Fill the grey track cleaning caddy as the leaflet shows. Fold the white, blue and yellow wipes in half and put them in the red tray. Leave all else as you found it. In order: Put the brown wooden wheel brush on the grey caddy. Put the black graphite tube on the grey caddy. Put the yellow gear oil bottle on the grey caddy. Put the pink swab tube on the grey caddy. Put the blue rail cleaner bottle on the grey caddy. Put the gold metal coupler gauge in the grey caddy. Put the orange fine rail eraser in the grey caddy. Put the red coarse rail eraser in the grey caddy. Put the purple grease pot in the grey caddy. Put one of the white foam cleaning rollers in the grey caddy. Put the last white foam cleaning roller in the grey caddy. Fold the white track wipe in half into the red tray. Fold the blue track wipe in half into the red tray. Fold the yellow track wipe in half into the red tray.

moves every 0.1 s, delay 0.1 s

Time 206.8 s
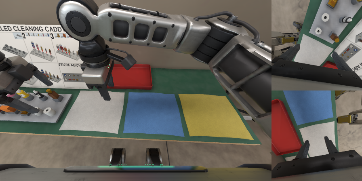C552 R477567299500600500495500400052e547526305 L418570295513599501482501598110e371525236 E500552

L511501503500504499500
L511500503500505500500e502514515
L510499503500505501500e501500513
L509498504500505501500
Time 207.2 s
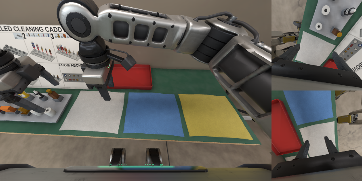C552 R477568299500600500495500400052e548526305 L422571296514599500488502599110e371533241 E500552

L509498504500505502500
L508499504500505502500e502499514
L507498503500504503500
L505496503501504503500e501488509
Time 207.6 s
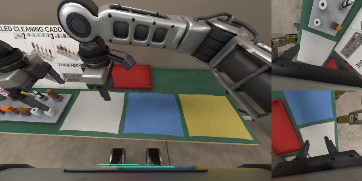C552 R477568299500600500495500400052e548526305 L426570298511599499495502600110e373534247 E500552

L505497503501504503500
L503496503501503503500e501488508
L503497502500503504500
L502496502500503503500
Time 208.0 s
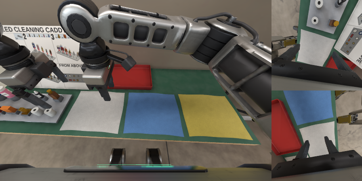C552 R477568299500600500495500400052e548526305 L428569299507600499501501600110e373531251 E500552

L501498501500503503500
L500498502
L501498501501501502500
L501498501500501502500
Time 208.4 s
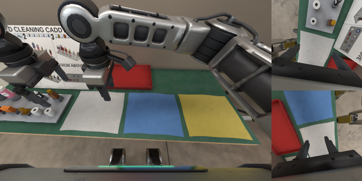C552 R477568299500600500495500400052e548526305 L428568300502600500504500600110e374530254 E500552

hold
hold
hold
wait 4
R500508500500500500503 L500508499500500501460
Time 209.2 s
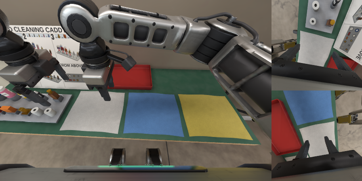C552 R477568299500600500495500400052e548526305 L429567300500600500505500600110e375530256 E500552

R500517499 L500518499501500501460
R501525499 L500525500501500500460
R501529499 L499529500500500500476
R501534498 L500535500
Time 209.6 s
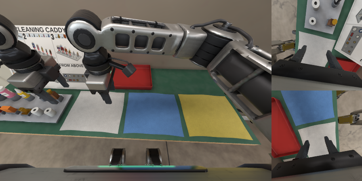C552 R477574298500600500495500400052e548529305 L429574300500600500505500600068e374531254 E500552

R500537498 L500538500
R500536499 L500537500
R500533499 L500533500
R500527499 L500528500
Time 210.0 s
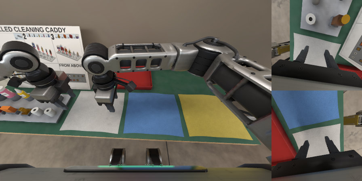C552 R477590298500600500495500400055e549538305 L429589300499600500505500600053e374535253 E500552

R500522500 L500523500
R500517500 L500517500
R500512500 L500512500
R500506500 L500506500
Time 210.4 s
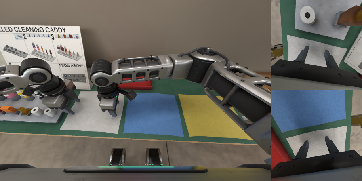C552 R477600297500600500495500400055e549543304 L429600300500600500505500600053e375538253 E500552

hold
hold
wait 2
R500501501 L500501500
R500502501 L500502501
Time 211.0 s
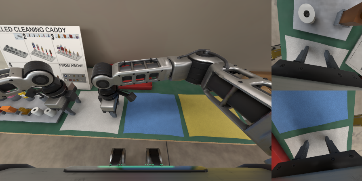C552 R477601297500600500495500400055e549544304 L429601300500600500505500600053e375538253 E500552

R500503501 L500503501
R500503500 L500503500
R500502500500500500497
hold
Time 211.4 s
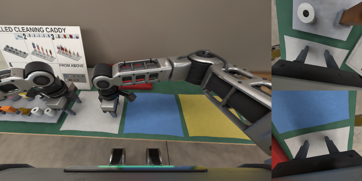C552 R477602298500600500495500400055e549544304 L429602301499600500505500600053e375538254 E500552

hold
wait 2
R500502500500500500496 L500502500500501500495
R500501500500500500491 L500502500500501500491
hold
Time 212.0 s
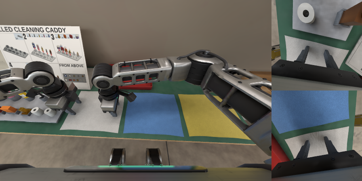C552 R477602298500600500495500400049e549544304 L429602301499600500506500600049e375538254 E500552

L500501500500500499497
hold
hold
hold
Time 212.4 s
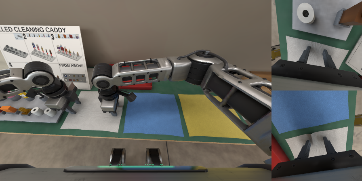C552 R477602298500600500495500400044e549544304 L429602300500600500506500600042e375538253 E500552

R500501500500500500494 L499502500500500500496
hold
hold
hold
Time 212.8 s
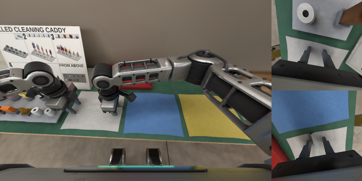C552 R477602298500600500495500400038e549544304 L429602300500600501506499600039e374538253 E500552

R500501500500500500495 L500502500500500500494
hold
hold
hold
R500501500500500500494 L500501500500500500494
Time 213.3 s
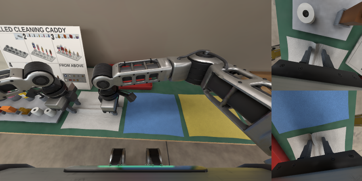C552 R477602298500600500495500400034e549544304 L429602300500600501506499600034e374538253 E500552

hold
hold
hold
R500501501500500500495 L499502500500500500495
hold
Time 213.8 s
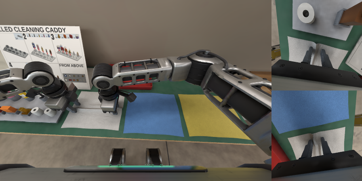C552 R477602298500600500495500400024e549544304 L429602300500600501506499600023e374538253 E500552

hold
hold
R500501500500500500495 L500502500500500500495
hold
hold
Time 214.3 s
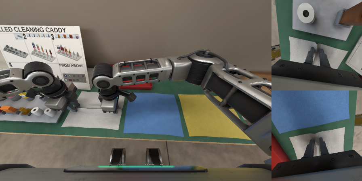C552 R477602298499600500495500400019e549544304 L429602300500600501506499600019e374538253 E500552

hold
R500502499499500500494 L500501500500500500494
hold
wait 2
R500502499500500499494 L499502500500500500494
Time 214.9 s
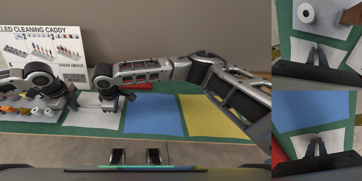C552 R477602298499600500495500400013e549544304 L429602300500600501506499600013e374538253 E500552

hold
R500502499499500500497 L499501500499500500497
R501502499499500500500
hold
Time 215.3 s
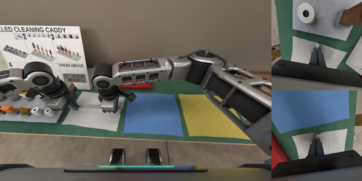C552 R477602298500600500494500400002e549544304 L429602300500600500506500600002e374538253 E500552

hold
R500502499500500499497 L500502500500500500497
hold
hold
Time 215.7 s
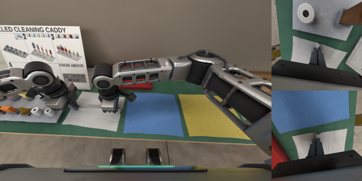C552 R477602298500600501494501400002e549544304 L429602300500600500506500600002e375538253 E500552

hold
R500500498500500500512 L500500501500500500512
R500499497500500500514 L500499502499500500515
R500499497 L500498504
R500498496501500500510 L500498506499500500511
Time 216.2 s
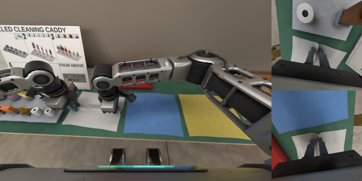C552 R477602297500600501494501400016e549544304 L429602301500600499506501600017e375538254 E500552

R500498494 L500499507499500500500
R500499494501499500500e499495501 L500499506499500500500
R500501496 L500501503
R499502498501500500500 L501502501
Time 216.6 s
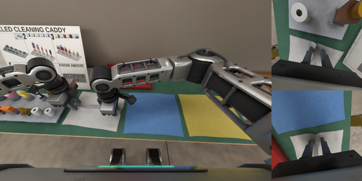C552 R477601295500600502495502400026e549543304 L429601303500600498506502600028e376539256 E500552

R500503500 L500503500
R500503500 L500503500
hold
hold
hold
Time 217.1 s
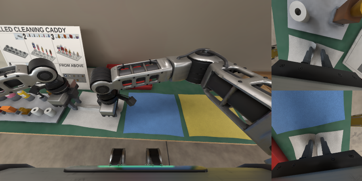C552 R477602295500600503495503400026e548543304 L429602304500600498506502600028e376540256 E500552

R500502501500500500496 L500502500499500500496
L500502499
R501502503500500500495 L500502497499500500494
R501502504 L500502496
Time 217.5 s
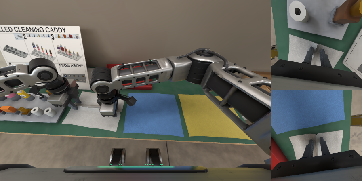C552 R477602295500600502495502400018e548543304 L429602304500600498506502600018e376540256 E500552

R501502504500500499495 L499502496499500500495
R500502504 L499502496
R500502505501500500496 L500502496499500500496
R501502505 L500502495
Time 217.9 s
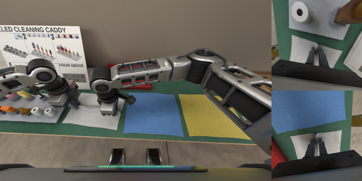C552 R477602296500600502495502400010e548543304 L429602303500600498506502600010e375539256 E500552

R501502505501501500496 L500502495499500500496
R501502506 L499502495
R501502507501500500497 L499502495499500500497
L499502495
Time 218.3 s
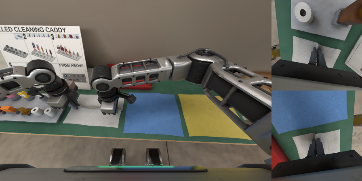C552 R477602297500600502495502400003e549543304 L429602301500600498506502600003e375539255 E500552

hold
hold
hold
R500502500500500500510 L500502501499500500510
R500502497500500500516 L500502503499500500516
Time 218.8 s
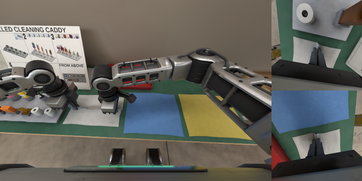C552 R477602297500600502495502400003e549543304 L428602301500600498506502600003e375539254 E500552

R500502494 L500502506
R500502493500500499505 L500502507500500500506
R500502494 L500502506
R500502495500500500508 L500502505501500500507
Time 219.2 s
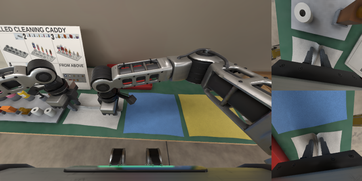C552 R477602296500600502495502400023e549543304 L429602302500600497506503600023e375539256 E500552

R500502495 L500502505
R500502495499500500500 L500502504
R500502497497500500500 L500502503502500500500
R500502498495500500500 L500502502505500499500
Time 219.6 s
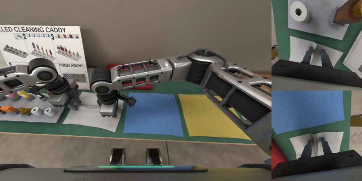C552 R477602294500600502495502400031e548544304 L429602304499600498506502600029e376540256 E500552

R500501499496500500500
R500501499498500500505 L500501501502500500506
R500501501 L500502499
R500501503500500500508 L500502498500500500508
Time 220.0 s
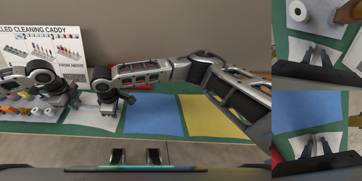C552 R477602294500600498495498400034e549544304 L429602304500600502506498600034e375539255 E500552

R500502505 L500502496
R500502505500500500506 L500502495500500500507
R500501505 L499502495
R501502506500500500507 L499502495499500500506
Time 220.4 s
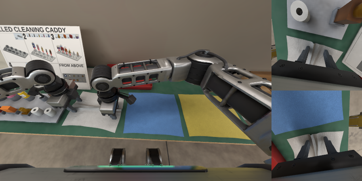C552 R477602295500600498495498400047e549544304 L429602303500600503505497600048e375539254 E500552

R501502505 L499502495
R501502505500501500507 L500502495500500500507
R500502506 L500502495
R500502506 L499502495
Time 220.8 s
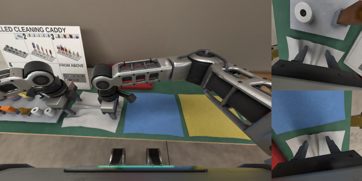C552 R477602296500600498495498400060e549544304 L429602302500600503506497600060e375539253 E500552

hold
hold
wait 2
R501502502500500500504
L500499499
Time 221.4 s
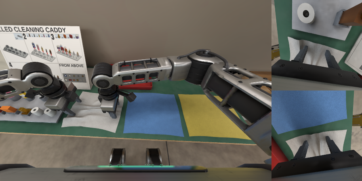C552 R477602297500600498494498400060e549544304 L428602301500600503506497600060e374538252 E500552

R501501503500500500509 L500497498499500500495
R501501504 L500497498
R500502504 L500499497500500500495
R500502503502500500500
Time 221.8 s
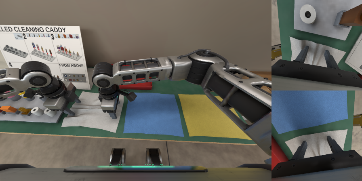C552 R477602298500600498495498400068e549544304 L429601300500600502506498600049e374538252 E500552

R500501502504500500500
hold
R500501501502500500500
hold
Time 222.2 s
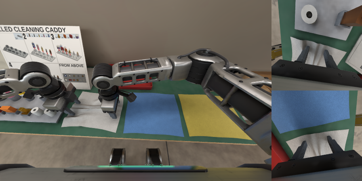C552 R477602298500600501495501400069e549543304 L429601299500600502505498600049e374538252 E500552

L499500500500500500495
hold
hold
hold
R500501500500500500505 L500501500500500500495
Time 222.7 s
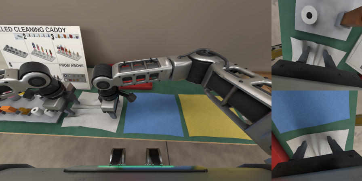C552 R477602298500600502495502400069e549543304 L428601299500600502506498600044e374538251 E500552

hold
R500501498501500500506 L500500500500500500495
R500501496
R500500496 L500500500500500500496
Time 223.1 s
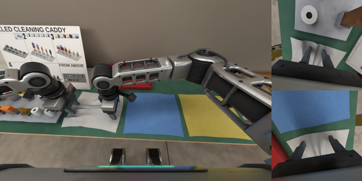C552 R477602298500600502495502400079e549543304 L428601299500600502506498600034e374538251 E500552

R500498498
R500497499
R500498500500500500500
R500499500
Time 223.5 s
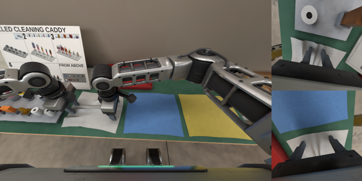C552 R477601297500600502495502400080e549543304 L428601299500600502506498600030e374538251 E500552

hold
hold
R500499501500500500491 L501499501
R500498502499500500500 L502498502500500500497
R501499502499500500491 L501499502500500500497
